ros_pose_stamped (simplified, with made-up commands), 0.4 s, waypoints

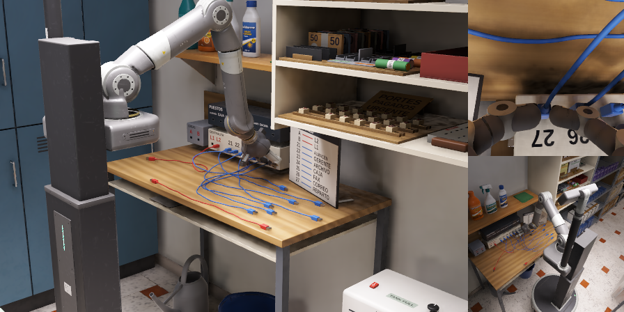R 686 -32 861, 69 15 -71, -12 99 10, 7, tips 0 -17 158, 30 95 176, 0 13 161, -30 95 177. Camera -931 -1673 1544, 63 72 -27, 75 -66 0
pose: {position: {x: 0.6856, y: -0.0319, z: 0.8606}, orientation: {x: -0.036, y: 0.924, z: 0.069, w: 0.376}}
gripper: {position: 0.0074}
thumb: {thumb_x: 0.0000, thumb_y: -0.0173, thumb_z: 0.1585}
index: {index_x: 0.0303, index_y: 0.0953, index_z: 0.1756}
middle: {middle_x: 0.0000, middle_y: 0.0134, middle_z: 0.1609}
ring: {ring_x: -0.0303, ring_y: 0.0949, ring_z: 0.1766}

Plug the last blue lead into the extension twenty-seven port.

pose: {position: {x: 0.6938, y: -0.0319, z: 0.8616}, orientation: {x: -0.024, y: 0.921, z: 0.087, w: 0.378}}
gripper: {position: 0.0000}
thumb: {thumb_x: 0.0000, thumb_y: -0.0042, thumb_z: 0.1510}
index: {index_x: 0.0303, index_y: 0.0938, index_z: 0.1763}
middle: {middle_x: 0.0000, middle_y: -0.0079, middle_z: 0.1481}
ring: {ring_x: -0.0303, ring_y: 0.0948, ring_z: 0.1767}
